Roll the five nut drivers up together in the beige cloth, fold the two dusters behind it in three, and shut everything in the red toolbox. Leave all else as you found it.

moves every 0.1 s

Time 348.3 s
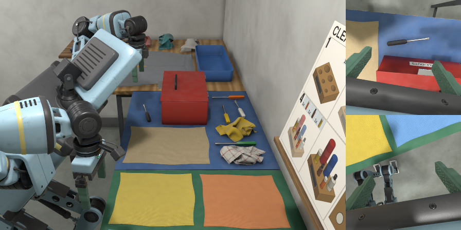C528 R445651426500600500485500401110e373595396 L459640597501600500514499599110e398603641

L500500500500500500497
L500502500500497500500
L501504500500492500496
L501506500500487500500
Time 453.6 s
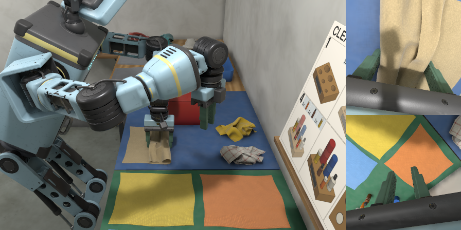C528 R520626464500600501558499582028e453592434 L485688533500600501400500501075e479615607

L503500500500500500490
L503501500
L504502500500500500491
L504500500
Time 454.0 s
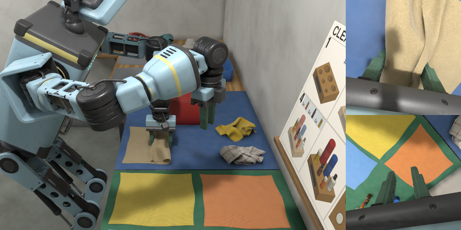C528 R520626464500600501558499582028e453592434 L486689533500600501400500501058e479616607

L503500500499500500496
L503500500
L503500500
hold
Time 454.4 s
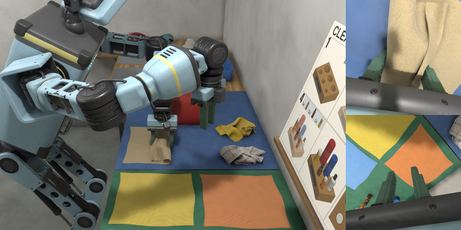C528 R520626464500600501558499582028e453592434 L487688533500600500400500501057e479616608

hold
hold
hold
L500500500500500500492
hold
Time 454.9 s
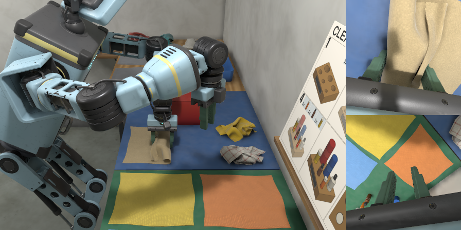C528 R520626464500600501558499582028e453592434 L487688533500600500400500501057e479616608

hold
hold
L500500500500500500490
hold
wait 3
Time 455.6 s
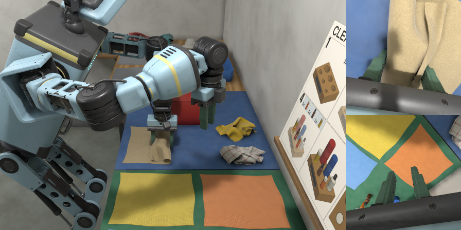C528 R520626464500600501558499582028e453592434 L487688533500600500400500501056e479616608

hold
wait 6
R500502502502496499504 L500500500500500497500
R500505505505492498507 L500499500500500495500
R500507506508489497500 L500498500500500493500
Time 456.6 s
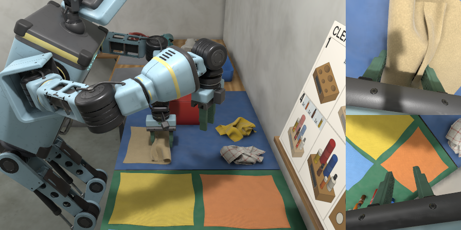C528 R520627465502600505551494586035e453593433 L487688533505600500400505501056e479615608

R500508507509487497503 L500498500500500492500
R499508508510486497500 L499498500500500492500
R499508509511485496504 L499498499500500492500
R499509509511485496500 L499498499500500491500
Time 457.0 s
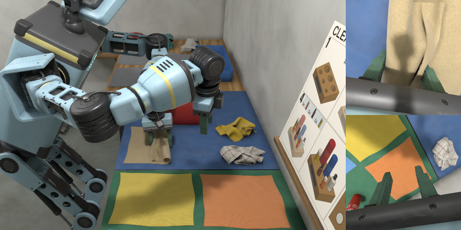C528 R520630469505598521532478592042e450597430 L487688533517599500401517501056e479613607

R499509508510485496503 L500498500500500491500e500490497
R499508509510485496500 L500497501500500491500
R499508509511485496504 L499497501500500491500
R499508508511485496500 L499497500500500491500
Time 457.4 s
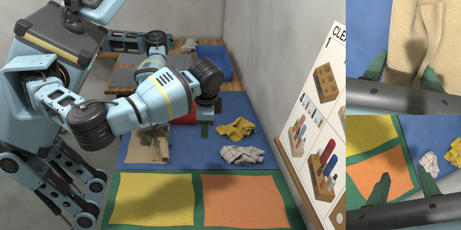C528 R520634473505593537509463592049e448602427 L487686533531595499405531501056e479609606

R499508508511485496503 L499497500500500491500
R498508509511485496500 L499497500500500490500
R498508508511486496503 L499497500500500490500
R498507508511486496500 L499498500501500490500
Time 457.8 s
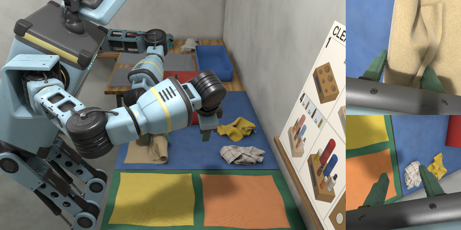C528 R519637476502585552487448585055e447607426 L486685533544590499410544501056e479607603

R498507508510485496504 L498498500501500491500
R498508508510485496500 L498498501500500491500
R498508508511485496503 L499498501500500490500
R497507508511485497500 L499498500500500490500
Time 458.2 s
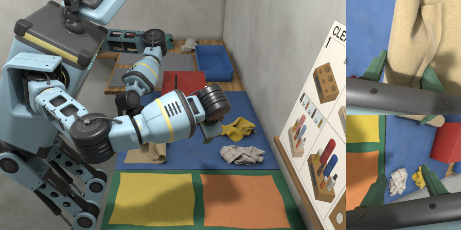C528 R518640479494576564465438570062e448611427 L486684533556583500417556501056e478606600

R497507507510485496504 L498498500500500490500
R498507507510485496500 L498498500500500490500
R498507507510485496503e508507508 L498499500500500490500
R497507507511485496500e509507509 L499499500500500490500
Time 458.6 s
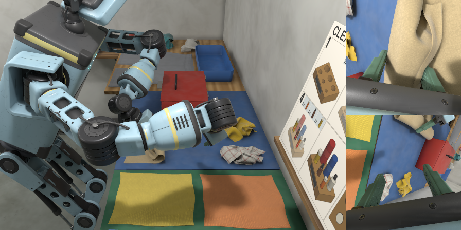C528 R517643482483567573447432551069e451615430 L485683533568574499426568501056e477606595

R497507507511485496504 L499499501500500490500
R497507507511485496500 L498499501500500490500
R497507506510485496503 L498499500500500490500e497510491
R497507506509486496500 L498499500500500490500e498516494
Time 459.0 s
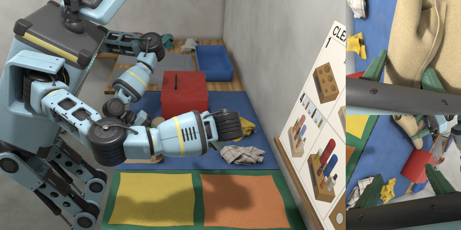C528 R516646485472557577435429529076e455619435 L484682533577564499436577501056e475607591

R497507506509486497500 L498499500500500491500e498519496
R498505505509488497500 L498499500500500492500e498516497
R499504504507489497504 L498500500500499493500e497514496
R498504502505491498500 L499500500500499493500e498512497
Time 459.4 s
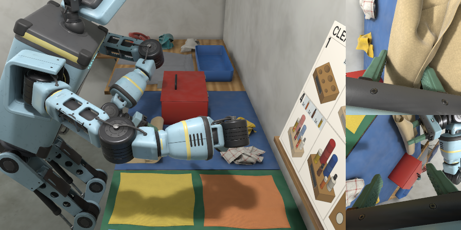C528 R515648487460549577428431506080e460622441 L483681533585553499447585500056e474614589

R498504502505493499500 L499500500500500495500
Le499507500
L500501500500500499500
hold
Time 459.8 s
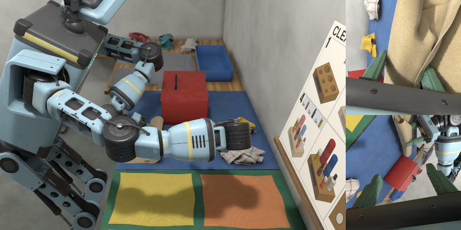C528 R515649487457546577427432500080e462623444 L483681533587550499450587500056e474617589

hold
hold
R498502505500500503500 L501499500
R496503509500501507500 L502497500
R494504513501502511500 L503495500500500499500
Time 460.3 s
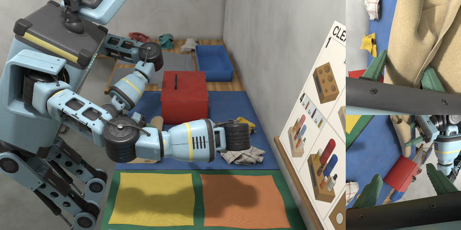C528 R514650489455544577431428501080e462624445 L483680533587550499450587500056e474616589

R493504514501502513503 L503494500
R493504515501502514500 L503494500500500498500
R493505516501503514500 L504493500
R493505516502503514500 L504493500
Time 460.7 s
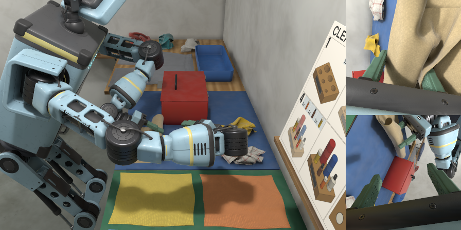C528 R511652496450533580447415501083e462628447 L484678533588548499452588500056e474615589

R493505516502503514500 L503493500500500499500
R493504515501503514500 L503493500500500498500
R493505514501502514500 L504492500500500498500
R494506513501502514500 L504492500500500498500
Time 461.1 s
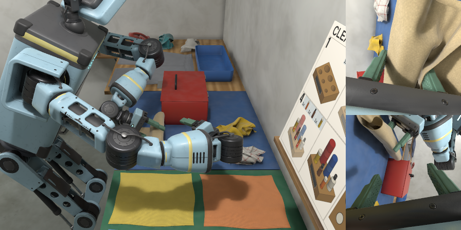C528 R508654502447520583466406501083e462632448 L486675533589546499454589500056e475613589

R495507513501502514500 L505492500500500497500
R494506512501502515500 L505491500500500497500
R494507511500502515500 L505491500500500497500
R495507510500502514500 L505490500500500497500
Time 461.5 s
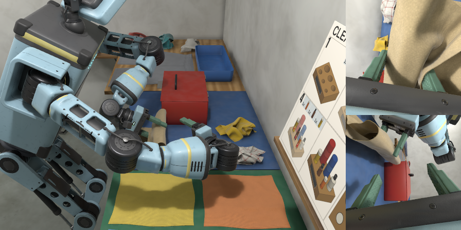C528 R506656507447509584484401500083e461637450 L488672533590543499457590500056e475611590

R495508509500502514500 L505490500500500496500
R496508508500502514500 L506490500500500496500
R496509507500502514500 L506490500500500496500
R496508506500502514500 L506489500500500496500
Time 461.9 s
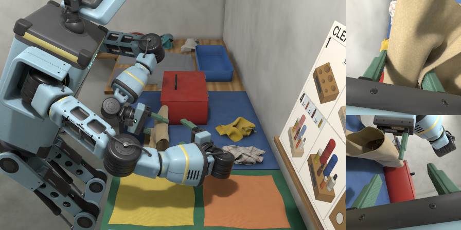C528 R504660511449496586508400500083e460642452 L490667533593538499462593500056e475608590

R496509505500501513500 L505489500500500496500e501501503
R497507505500501511500 L504491500500500496500
R498506504499501509500 L504493500500500497500
R498505503499501508500 L504493499500500497500
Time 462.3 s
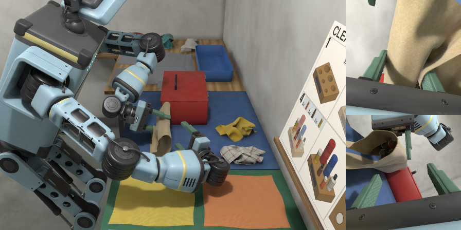C528 R503663513451488586524403500083e458646453 L492664533594533499467594500056e475607591

R498504503500501507500 L503495499
R499502502 L501497500500500499500
hold
R500500500
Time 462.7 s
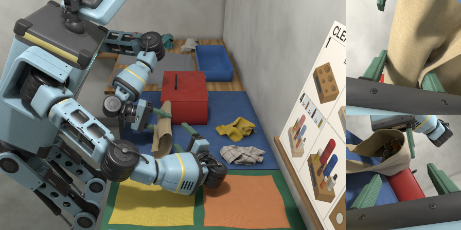C528 R502664514453484587531405500083e457647453 L493662533595531499469595500056e475607590

hold
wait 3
R498499503 L500500500
R496498507e499498496
R495498511e499498496 L501500500
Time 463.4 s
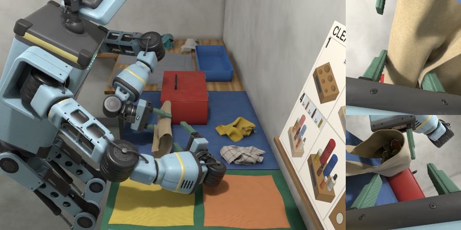C528 R502664515453484587531405500083e457647452 L493662533595531499469595500056e475607590

R494497512
R493497513 L502499500
R492497513 L502499500
R492498512 L502499500
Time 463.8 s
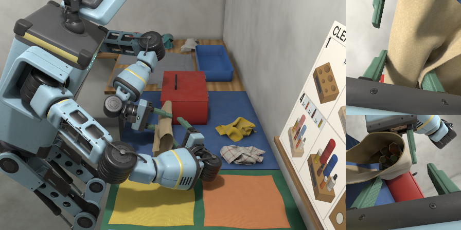C528 R498663522453484587531405500083e456647450 L494662533595531499469595500056e475606591

R491498510 L503500500
R491498508 L505500500e500495500
R491499506500500500497 L505500500e499493498
R492500504 L505500500e499494498
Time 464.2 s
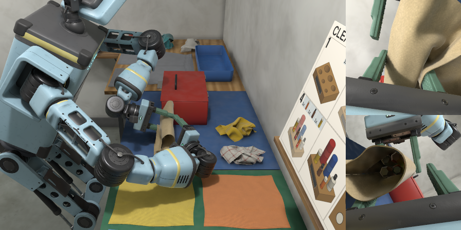C528 R495662525453484587531405500080e454647448 L496662533595531499469595500056e475605591

R493500503 L504500500
hold
L501499500
hold
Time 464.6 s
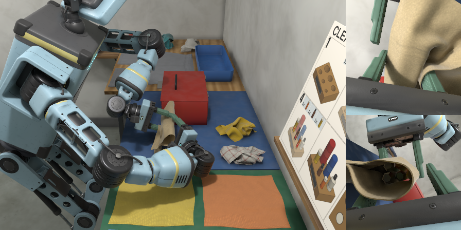C528 R493662525453485587531405500080e453648447 L497662533595531499469595500056e475604591

hold
hold
hold
hold
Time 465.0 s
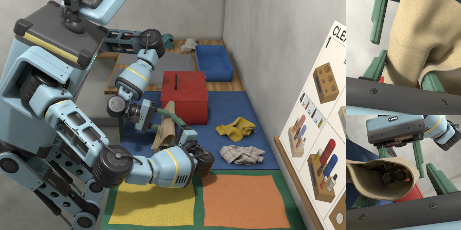C528 R493662525453485587531405500080e453648447 L497662533595531499469595500056e475604591

hold
hold
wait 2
R503501494500501500503
R507502487499502500506
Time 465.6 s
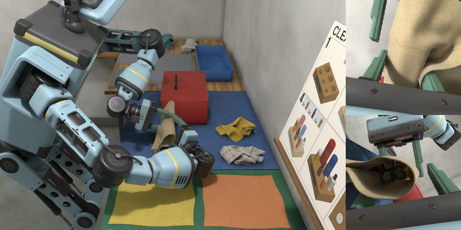C528 R494662524454485587531405500086e453648447 L497662533595531499469595500056e475604591

R510503481499503500500
R512504479499503500503
R512504477499503500500
R510503475499504500503
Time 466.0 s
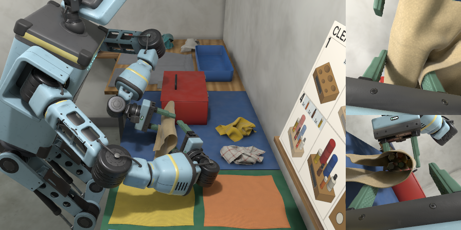C528 R499664514458486590531405500092e453647446 L497662533595531499469595500056e475604591

R507502474499505500500
R504502473498505500500
R500500474498505500500
R496499475498506500504
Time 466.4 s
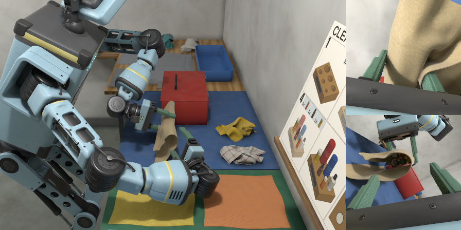C528 R500664504464488593531405500092e449645440 L497662533595531499469595500056e475604591

R489497479498507500500
R482494484498508500500
R477493491498508500500
R475492495498508500503e468484471
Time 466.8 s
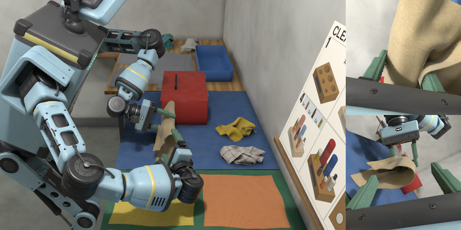C528 R493662497475492596531405500096e437641428 L497662533595531499469595500056e475604591

R476492499498507500500
R478493501498506500500
R481494505499505500500
R485495507499504500500
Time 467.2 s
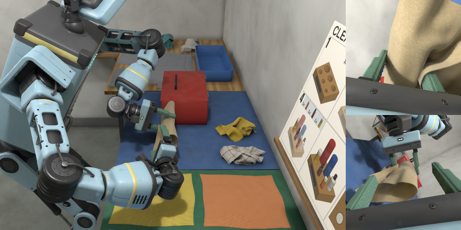C528 R483659498485495599531405500099e425635420 L497662533595531499469595500056e475604591

R489496509499503500500
R492497509499502500500
R495499506
hold
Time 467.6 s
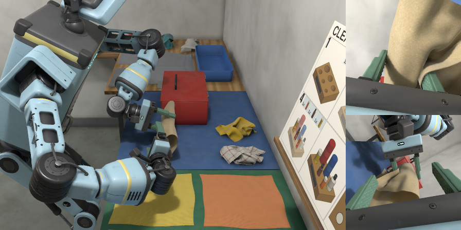C528 R480658501487496599531405500099e422633418 L497662533595531499469595500056e475604591

hold
hold
hold
R500499505
R501500511500500500497
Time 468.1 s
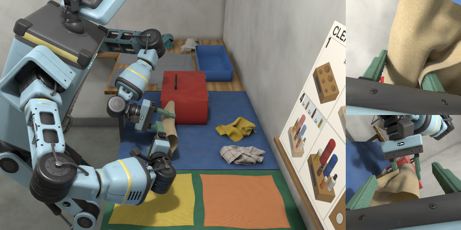C528 R480658503487496599531405500099e422633418 L497662533595531499469595500056e475604591

R501500516
R501500518500501500495
R500500520
R500500521500500500497
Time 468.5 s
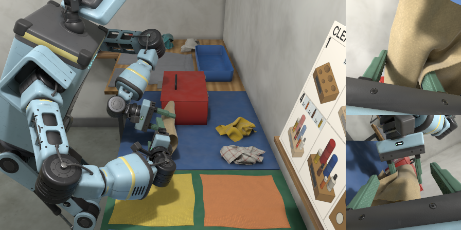C528 R481658511488496599531405500091e425636419 L497662533595531499469595500056e475604591

R501500521
R502501521500500500496
R504502520500499500500
R507502519500499500496
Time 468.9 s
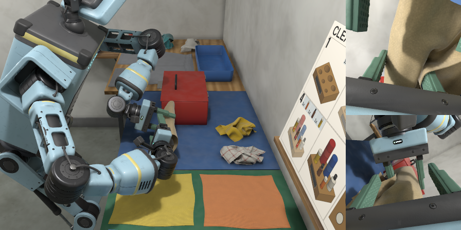C528 R482658520486495599531405500083e429639423 L497662533595531499469595500056e475604591

R511503517501499500500e517506512
R513504514501498500497e518506513
R515505510500498500500
R515505507500498500500
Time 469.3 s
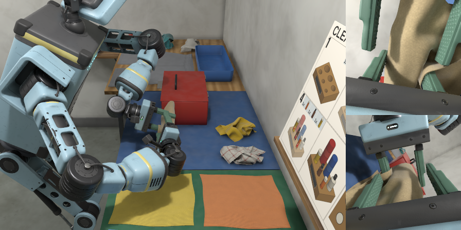C528 R488660525484495599531405500080e436642428 L497662533595531499469595500056e475604591

R514504504501498500500
R513504503501498500500
R511503502
R509503501500499500500
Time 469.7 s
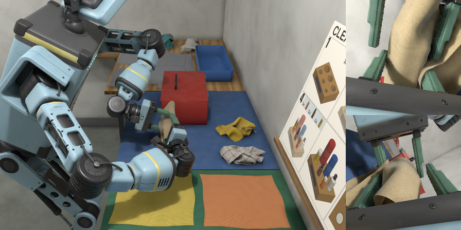C528 R493662526481493598531405499080e441645433 L497662533595531499469595500056e475604591

R505502501
hold
hold
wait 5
R499500500500500499493
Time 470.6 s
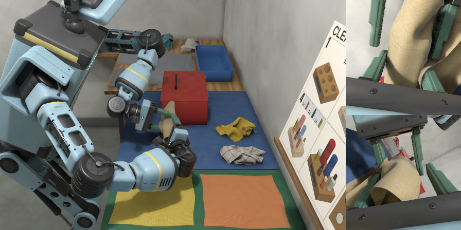C528 R494662526481493598531405499080e442645434 L497662533595531499469595500056e475604591

R499500500500500499487
R499500500
hold
R500499500500500500494
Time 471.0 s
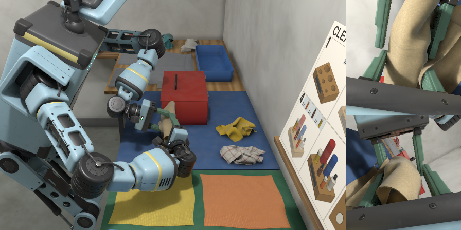C528 R493662526481493598531405499067e442645434 L497662533595531499469595500056e475604591

hold
hold
hold
R500499500500500500495
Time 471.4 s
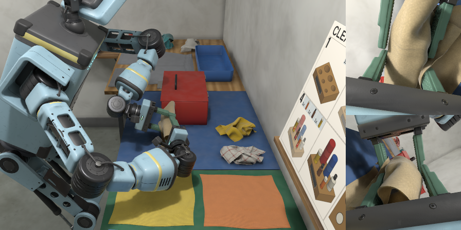C528 R493662526481494598531405500059e442645434 L497661533595530499470595499057e475604591

hold
R500501500500500500497 L500502500501500501490
L501500500501500500483
R500500500500500500496
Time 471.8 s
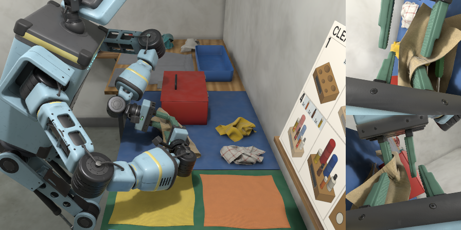C528 R494662526481494598531405500054e442645434 L497662533595531499469595500030e475604591

hold
hold
hold
hold
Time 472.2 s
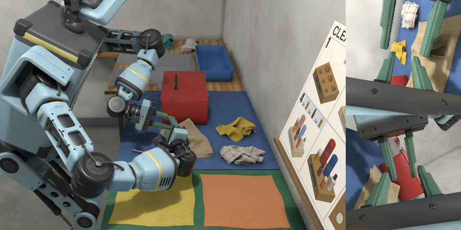C528 R494662526481494598531405500050e442645434 L497662533595531499469595500030e475604591

hold
hold
hold
hold
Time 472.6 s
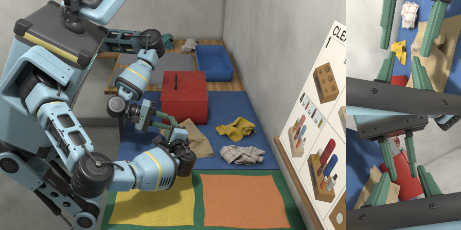C528 R494662526481494598531405500050e442645434 L497662533595531499469595500030e475604591

hold
hold
hold
hold
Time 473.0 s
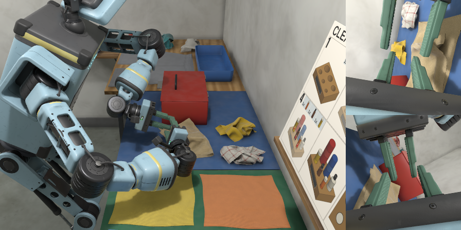C528 R494662526481494598531405500050e442645434 L497662533595531499469595500030e475604591

hold
hold
hold
hold
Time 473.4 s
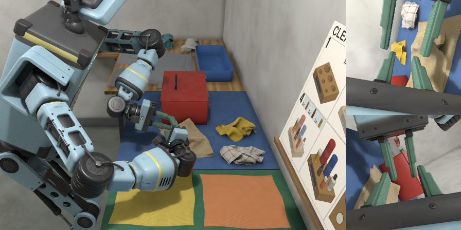C528 R494662526481494598531405500050e442645434 L497662533595531499469595500030e475604591

hold
hold
hold
hold
